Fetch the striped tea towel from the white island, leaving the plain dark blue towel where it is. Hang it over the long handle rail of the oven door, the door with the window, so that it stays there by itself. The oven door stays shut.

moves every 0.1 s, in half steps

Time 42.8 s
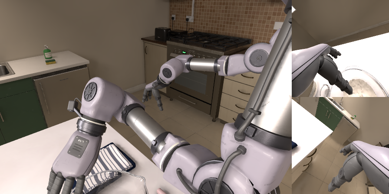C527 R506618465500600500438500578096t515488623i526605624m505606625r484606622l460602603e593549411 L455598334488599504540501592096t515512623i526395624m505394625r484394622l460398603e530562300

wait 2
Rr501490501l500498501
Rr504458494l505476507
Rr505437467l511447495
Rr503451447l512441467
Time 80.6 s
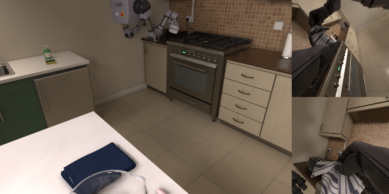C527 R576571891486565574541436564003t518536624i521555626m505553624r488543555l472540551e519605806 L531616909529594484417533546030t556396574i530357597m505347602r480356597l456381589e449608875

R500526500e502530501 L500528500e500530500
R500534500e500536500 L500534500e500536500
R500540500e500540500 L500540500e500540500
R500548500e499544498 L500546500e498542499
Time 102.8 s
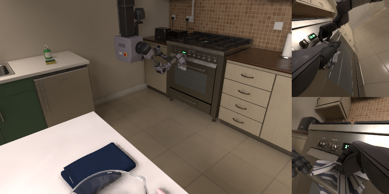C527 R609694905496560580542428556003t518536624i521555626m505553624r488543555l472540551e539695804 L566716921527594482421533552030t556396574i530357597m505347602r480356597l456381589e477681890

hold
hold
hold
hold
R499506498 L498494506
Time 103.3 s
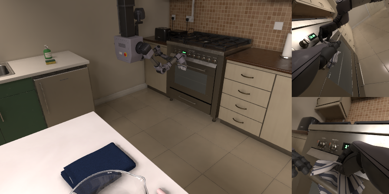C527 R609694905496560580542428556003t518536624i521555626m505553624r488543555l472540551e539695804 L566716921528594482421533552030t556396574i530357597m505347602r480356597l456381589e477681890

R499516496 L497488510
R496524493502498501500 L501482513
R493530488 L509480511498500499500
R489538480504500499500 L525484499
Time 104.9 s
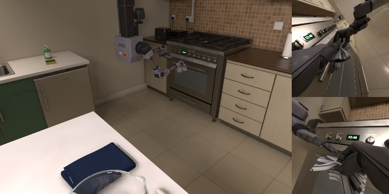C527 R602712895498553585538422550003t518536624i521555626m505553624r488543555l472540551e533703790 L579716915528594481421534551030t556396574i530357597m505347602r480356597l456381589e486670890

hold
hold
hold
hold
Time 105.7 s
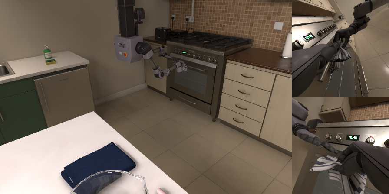C527 R602712895498553585538422550003t518536624i521555626m505553624r488543555l472540551e533703791 L579716915528594481421534551030t556396574i530357597m505347602r480356597l456381589e486671890

hold
hold
hold
hold
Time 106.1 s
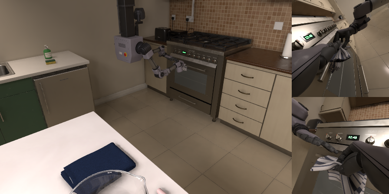C527 R602712895498553585538422550003t518536624i521555626m505553624r488543555l472540551e533703791 L579716915528594481421534551030t556396574i530357597m505347602r480356597l456381589e486671890

hold
hold
hold
hold
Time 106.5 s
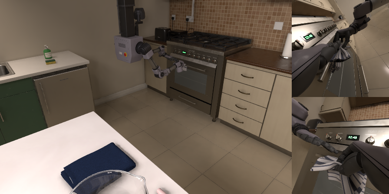C527 R602712895498553585538422550003t518536624i521555626m505553624r488543555l472540551e533703790 L579716915528594481421534551030t556396574i530357597m505347602r480356597l456381589e486671890

hold
hold
hold
hold
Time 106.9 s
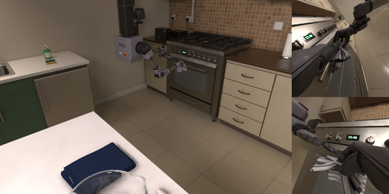C527 R602712895498553585538422550003t518536624i521555626m505553624r488543555l472540551e533703790 L579716915528594481421534551030t556396574i530357597m505347602r480356597l456381589e486671890

hold
hold
hold
hold
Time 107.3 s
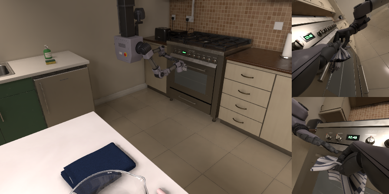C527 R602712895498553585538422550003t518536624i521555626m505553624r488543555l472540551e533703790 L579716915528594481421534551030t556396574i530357597m505347602r480356597l456381589e486671890

R502498501 L500504500501500498500
R501496502501500498500 L500510500502498499500
R503496503 L500514500
R503496503t499521492 L500512500500500500500
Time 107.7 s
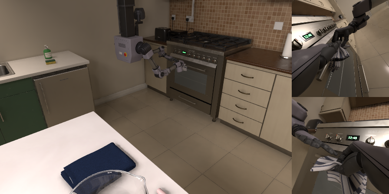C527 R602712896499553585537422549003t518536624i521555626m505553624r488543555l472540551e533703791 L579718915528594482421533551030t556396574i530357597m505347602r480356597l456381589e486672889

L500506500
hold
hold
hold
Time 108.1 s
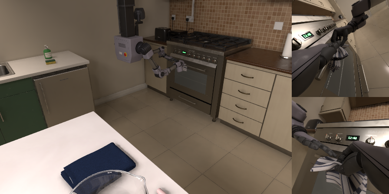C527 R602711896499553585537422549003t518536624i521556626m505553624r488543555l472540551e533703791 L579719915528594482421534551030t556396574i530357597m505347602r480356597l456381589e486671889

hold
hold
L500504500
L500508500
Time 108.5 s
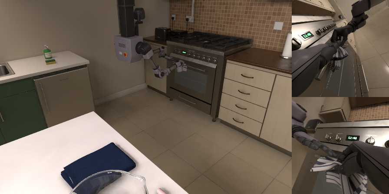C527 R602711896499553585537422549003t518536624i521556626m505553624r488543555l472540551e533703791 L579719915528594482421534551030t556396574i530357597m505347602r480356597l456381589e486671889

L499510502
L501508502
L502508501
L500506500
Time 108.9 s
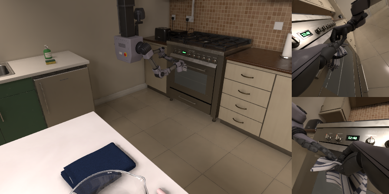C527 R602711896499553585537422549003t518536624i521556626m505553624r488543555l472540551e533703791 L579721916528594482421534551030t556396574i530357597m505347602r480356597l456381589e486670890

L498506499
L498508499r500500501
L500508500
L500508500
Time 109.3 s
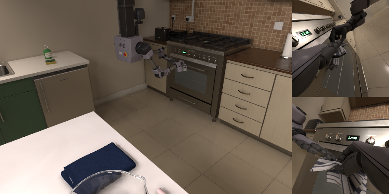C527 R602711896499553585537422549003t518536624i521556626m505553624r488543555l472540551e533703791 L579722916529594482421534551030t556396574i530357597m505347602r480353595l456381589e486670890

L501508498r500503504
L501510498
Lr501505506
L498498499500500500500r501506508
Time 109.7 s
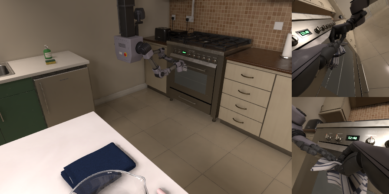C527 R602711896499553585537422549003t518536624i521556626m505553624r488543555l472540551e533703791 L580723916530594482421535551030t556396574i530357597m505347602r479351593l456380589e486669891

L499498498499500502500r501507509
Lr501507507
Lr501507507
hold
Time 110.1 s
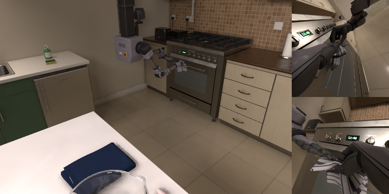C527 R603711896499553585537422549003t518536624i521556626m505553624r488543555l472540551e533703791 L580722916530593481422536551030t556396574i530357597m505347602r480354596l456380589e486670891

hold
L496506499
Lr501506507
Lr501507507
Rt499519493i499488496m500494497r500499501l500500501 L496504499501502504500r501507508
R498502499t498508497i500498498m500502499r500498504l500499503
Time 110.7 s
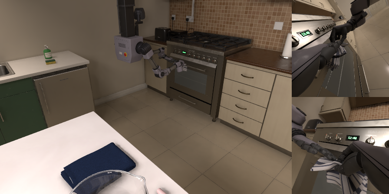C527 R603711896499553585537422549003t518536624i521556626m505553624r488543556l472540551e533703791 L580722916530594481422535551030t556396574i530357597m505347602r480354596l456380589e486669891

R497504497t497494500i501510500m500512501r500499505l500499504 L497506497501500504500r501507508
Rt497488500i501514500m500515501r500498507l501497506 Lr501508508
R497504495t498486500i501513499m500514501r500498507l501498506 L497506497
R497506497t499492500i501506499m500506500r500499505
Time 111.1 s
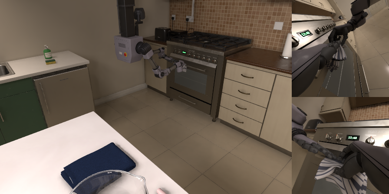C527 R602712895499553585537422550027t515526624i522568625m505568625r489540564l473537558e533703791 L580722916530594482422535551030t556396574i530357597m505347602r480355596l456380589e486669891

R497506497i500501500
R495506496t500500501m500499500 Lr501508508
R497504497t500502500i500501500m500501500
R499502498t500507499i500499500m500499500r500500499l500501499 Lr501508509
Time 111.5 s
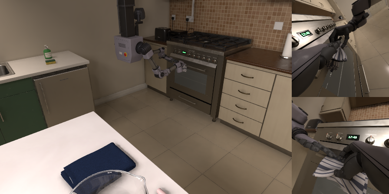C527 R602713895499553585537422550031t515524624i523570625m505570625r489540566l473537559e533703790 L580722916530594482422535551030t556396574i530357597m505347602r480355597l456380588e486669891

R495502495t500501500r500499500l500501500
R489500488i500499500r500500501
R483498479r500500501l500500501
R477498471m500500501 Lr501509509
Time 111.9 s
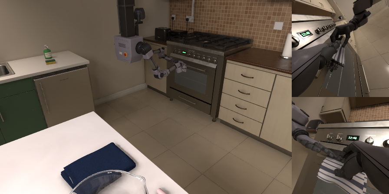C527 R600713893499553585537422550029t515525624i522569625m505569625r489540567l473538559e531705787 L580722916530594482422535552030t556396574i530357597m505347602r480355597l456380588e486669891

R472496461t500499500
R469490449
R473484442
R479478442
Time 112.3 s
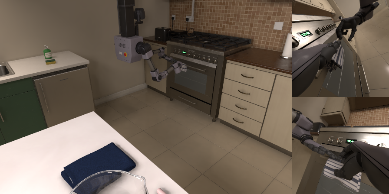C527 R594711882499553585537422550029t515524624i522569625m505569626r489540567l473538560e525709777 L580722916530593482422536552030t556396574i530357597m505347602r480355597l456380588e486669891

R487474442
R491470443
R492468441
R490468439
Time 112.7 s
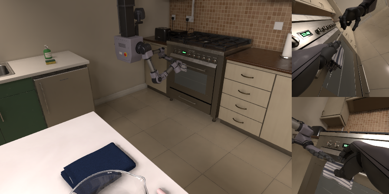C527 R592704870499553585537422550030t515524624i522569625m505569626r489540567l473538560e525709763 L580722916530593482422536552030t556396574i530357597m505347602r480355597l456380588e486669891

R493472444
R495476453
R494480463
R495486474
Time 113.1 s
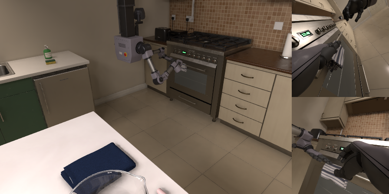C527 R590699859499553585537422550030t515524624i522569625m505569626r489540567l473538560e527705748 L580722916530593482422536551030t556396574i530357597m505347602r480355597l456380588e486669891

R496492484
R498496493
hold
hold
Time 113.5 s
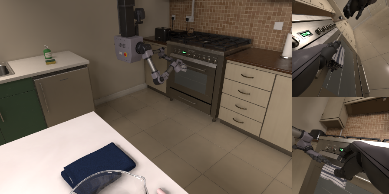C527 R590697857499553585537422550030t515524624i522569625m505569626r489540567l473538560e528704745 L580722916530593482422536551030t556396574i530357597m505347602r480355597l456380588e486669891

hold
hold
hold
hold
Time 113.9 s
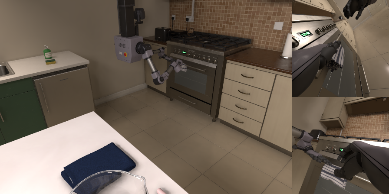C527 R590697857499553585537422550030t515524624i522569625m505569626r489540567l473538560e528704745 L580722916530593482422536552030t556396574i530357597m505347602r480355597l456380588e486669891

hold
hold
hold
hold
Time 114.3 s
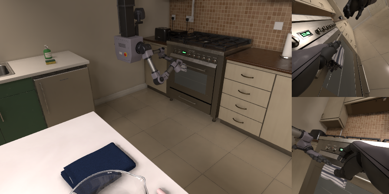C527 R590697857499553585537422550030t515524624i522569625m505569626r489540567l473538560e528704745 L580722916530593482422536552030t556396574i530357597m505347602r480355597l456380588e486669891

hold
Lr501509509
hold
hold
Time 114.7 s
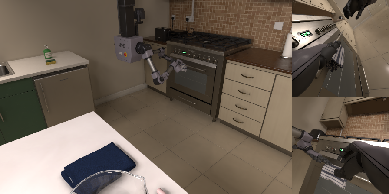C527 R590697857499553585537422550030t515524624i522569625m505569626r489540567l473538560e528704745 L580722916530593482422536552030t556396574i530357597m505347602r480355597l456380588e486669891

hold
hold
hold
L495504496502500509500
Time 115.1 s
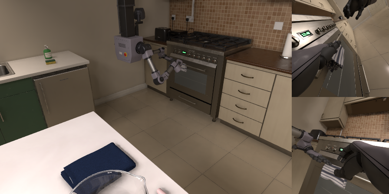C527 R590697857499553585537422550030t515524624i522569625m505569626r489540567l473538560e528704745 L580722916530593482422536552030t556396574i530357597m505347602r480355597l456380588e486669891

L494500498501500511500
L494498498r501509508
L495498496
L495500496500500506500
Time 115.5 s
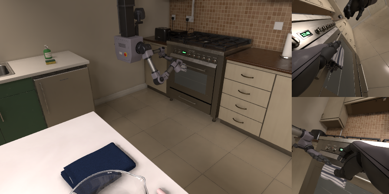C527 R590697857499553585537422550030t515524624i522569625m505569626r489540567l473538560e528704745 L579721916528594482421533552030t556396574i530357597m505347602r480358600l456380588e487669890

L496498499r501506506
L498494499
L498490499r501504504
L498484499r500502502
